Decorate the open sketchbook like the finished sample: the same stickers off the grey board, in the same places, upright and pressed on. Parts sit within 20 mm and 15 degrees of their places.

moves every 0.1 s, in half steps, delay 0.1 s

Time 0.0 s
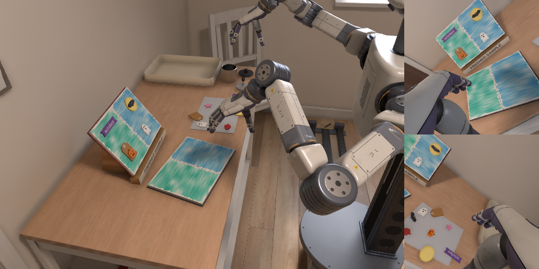C536 R537621557500600500403500522096t515488623i521606624m504606625r487607622l472604602e608611608 L516647452500600500597500478096t515512623i521394624m504394625r487393622l472396602e563635375

hold
Rm500498500
Ri498500500m500481499r500489501l500498501
Ri496500500m500456485r500458494l502476507
Ri495500500m502445462r502437467l506446496
Rm502459456r503449447l507439468
Ri498500500m502482469r502476456l505461455
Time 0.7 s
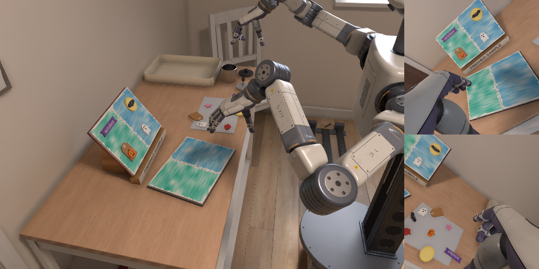C536 R537621557500600500403500522076t515488623i517605624m505553600r488550603l476563606e608611608 L516647452500600500597500478096t515512623i521394624m504394625r487393622l472396602e563635375

Rr501496479l501489465
Rm500499494l500501483
Rt500501500i500499500m500500495r500501495
R498510501t500511501i500489501r500501496l501500497
R497526499t500514501i500488501
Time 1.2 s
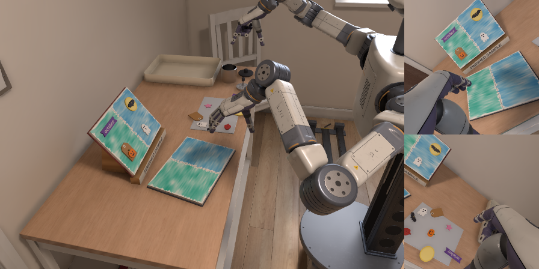C536 R537621557500600500403500522071t515488623i516605624m506544576r490539569l478539561e608611608 L516647452500600500597500478096t515512623i521394624m504394625r487393622l472396602e563635375

R493552499t500514499i499485495
R490574499t500511493i500492497
R487594501t500506494i500494494
R487608501t500506499i500496500
R487616498t501514501i501484496m500500497r500500497l500500498
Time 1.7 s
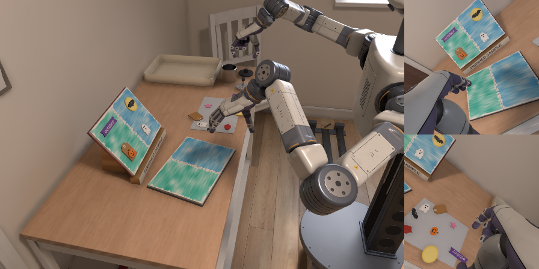C536 R535637557500600500403500522042t515508619i515586620m506544574r490540566l479539560e609618610 L516647452500600500597500478096t515512623i521394624m504394625r487393622l472396602e563635375

R487618498499500498500t500502498i500499500m501500500r500500499l500500499
R488618500t500506496i500496499m500500499r500500499l500500499
R490616499t500509495i500493499m500500497r500500497l500500498
R492616498i501489498l501500497
R493618499t498490500i499509499m500500502r500500502l500500502
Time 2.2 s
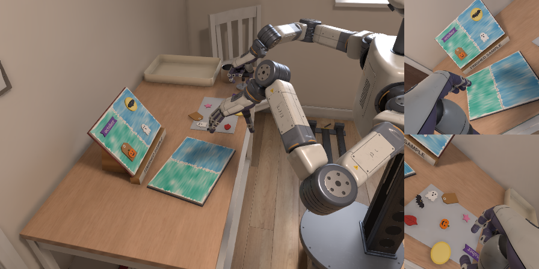C536 R532667556501600500403501522023t515521616i516574619m506544571r490540563l479539557e612631611 L516647452500600500597500478096t515512623i521394624m504394625r487393622l472396602e563635375

R494610501t499486501i499514500r500500502l500500502
R496594500r500500502
R497572499500500500500r500500501l500500501
R500552500
R500530500t500499500
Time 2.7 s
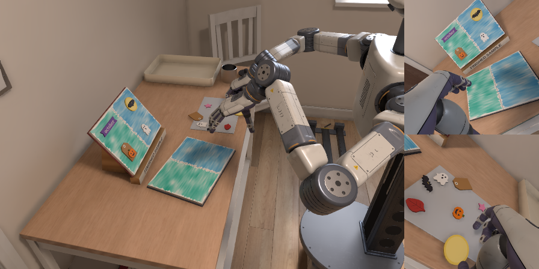C536 R531689556501600500403501522040t515509617i515585618m506544574r490540565l479539559e613641610 L516647452500600500597500478096t515512623i521394624m504394625r487393622l472396602e563635375

hold
R500502500
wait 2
R500514500
R502528499
R502532499
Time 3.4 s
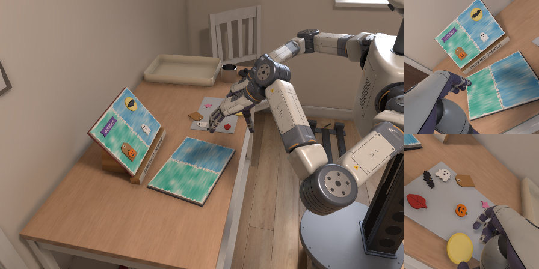C536 R531694556501600500403501522041t515508617i515585618m506544574r490540566l478539560e614643610 L516647452500600500597500478096t515512623i521394624m504394625r487393622l472396602e563635375

R500526500
R500520500
R500516500
R502510499
R500504500
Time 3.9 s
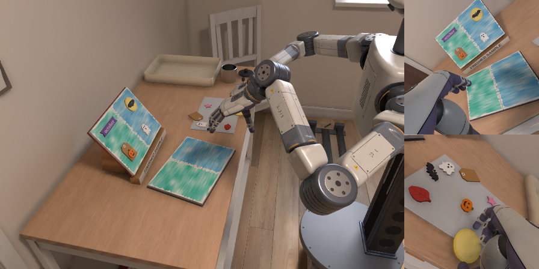C536 R531700556501600500403501522041t515508617i515585618m506544574r490540566l478539560e614646610 L516647452500600500597500478096t515512623i521394624m504394625r487393622l472396602e563635375

hold
hold
R500508500t500503497i500495493
R502512499t500505492
R502514499t501505493i501495493
R500508500t501504493i501496495
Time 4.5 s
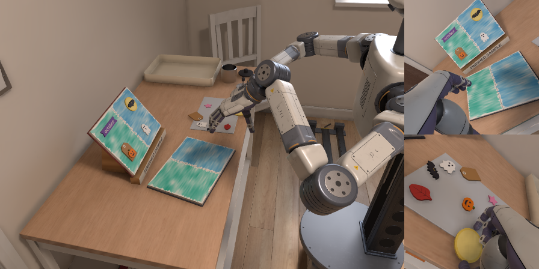C536 R531702556501600500403501522036t515511614i515581612m506544574r490540566l478539560e614647609 L516647452500600500597500478096t515512623i521394624m504394625r487393622l472396602e563635375

Rt500499502i501500500
R500504500t500502502i500498501m500500499l501500499
Rt500504502i500496501m500500497r500500497l501500497
hold
Rt500505499m500500497r500500497
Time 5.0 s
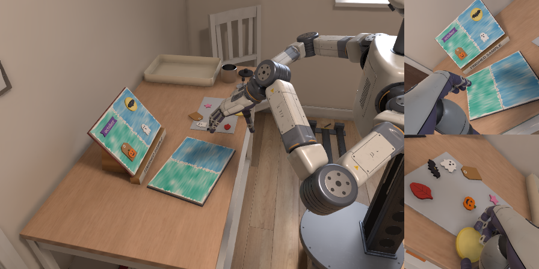C536 R531702556501600500403501522033t515513611i515579610m506544572r490540564l479539558e614647609 L516647452500600500597500478096t515512623i521394624m504394625r487393622l472396602e563635375

R500504500m500500497r500500497l500500497
R500496500m500500497
R500488500m500500497r500501498l500501498
R498484501
R498478501i501495499m500500497r500501498l500501499
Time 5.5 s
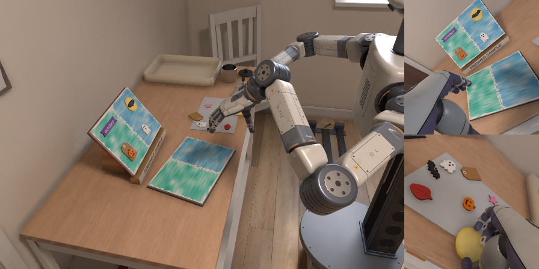C536 R531701556501600500403501522032t515514610i515579610m506544568r490540560l479540554e614647609 L516647452500600500597500478096t515512623i521394624m504394625r487393622l472396602e563635375

R500462500
R500446500t501505499m500500497r500501497l500501498
R500442500501500502500
R500452500
R502472499m500501499r499501499l500501499
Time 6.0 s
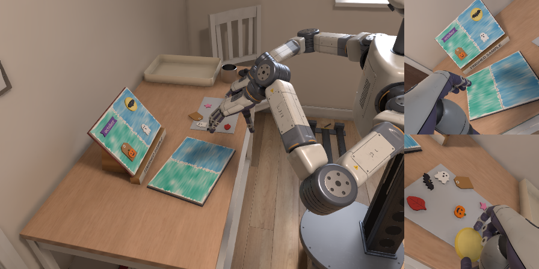C536 R531690556500600500403500522032t516514610i516579610m506544564r491541557l478541552e614643610 L516647452500600500597500478096t515512623i521394624m504394625r487393622l472396602e563635375

R500490500
hold
Rr500501499l500500499
R500500500
B500501503
B500504513
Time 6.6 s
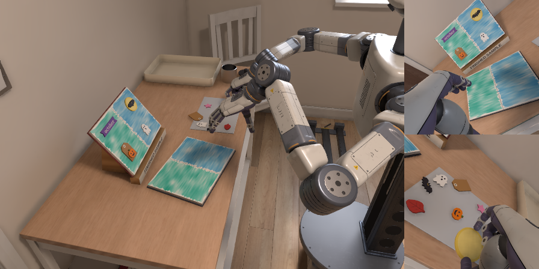C536 R531688556501600500403501522032t516514610i516579610m506545563r490542556l478542551e613641611 L516647452500600500597500478096t515512623i521394624m504394625r487393622l472396602e563635375

B500509528
B500514543
B501518555
B502521564
B503523571
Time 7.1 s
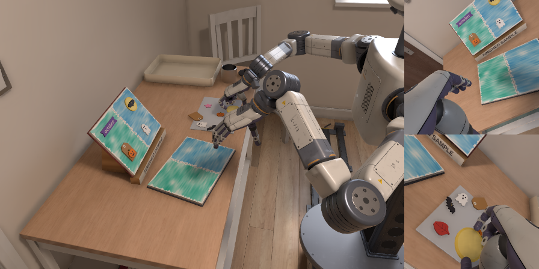C536 R523688540501600500401501513032t516514610i516579610m506545563r490543556l478542551e597641599 L518647435500600500599500487096t515512623i521394624m504394625r487393622l472396602e575635360

B504523575
B505523575
B506521572
B506518565
B506515556
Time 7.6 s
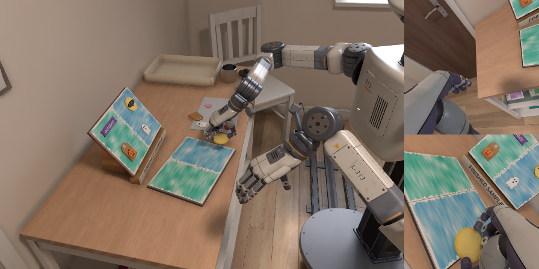C536 R508688490501600500401501487032t516514610i516579610m506545563r490543556l478542551e563641567 L531647388500600500599500513096t515512623i521394624m504394625r487393622l472396602e605635330

B505511544
B504507529
R499500503498500501500 B502504515
hold
hold
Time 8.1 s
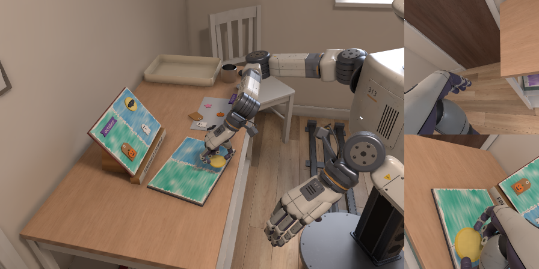C536 R504688458500600501405501470032t516514610i516579610m506545563r490543556l478542551e548641547 L544647361500600500595500530096t515512623i521394624m504394625r487393622l472396602e623635318

hold
hold
hold
hold
hold
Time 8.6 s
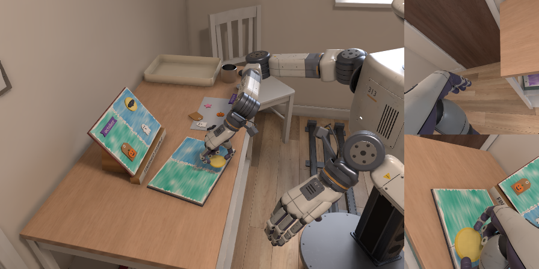C536 R504688459500600500404500470032t516514610i516579610m506545563r490543556l478542551e548641547 L544647361500600500596500530096t515512623i521394624m504394625r487393622l472396602e623635318

R496500505500510500500
R493500511500520500500
R486500520500538500500
R481500527500552500500
R476500534500566500500
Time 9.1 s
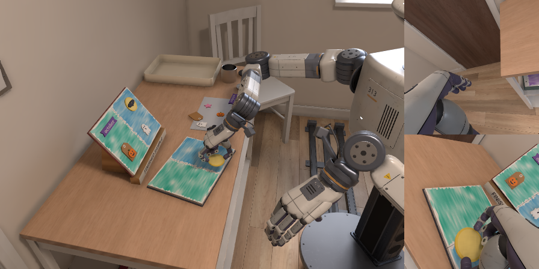C536 R503688461500600500401500484032t516514610i516579610m506545563r490543556l478542551e548642546 L544647361500600500596500530096t515512623i521394624m504394625r487393622l472396602e623635318

R473500538500572500500
R471500542502578499500
R473502541502578499500e481494462
R473502541502580499500e477476460
R473500541501580502500e477458463
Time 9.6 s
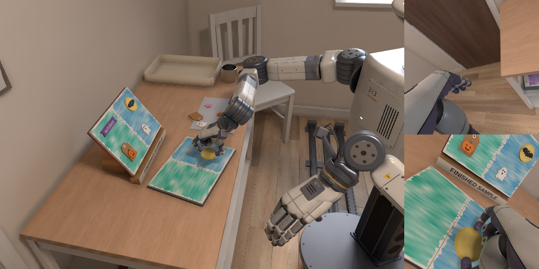C536 R496688470501600499411501545032t516514610i516579610m506545563r490543556l478542551e544643539 L544647361500600500596500530096t515512623i521394624m504394625r487393622l472396602e623635318

R470498540501580502500e478450464
R470498540500578500500e479452459
R471500542502578499500e483452461
R471500542502580499500e484456456
R471500542500578500500e484460456
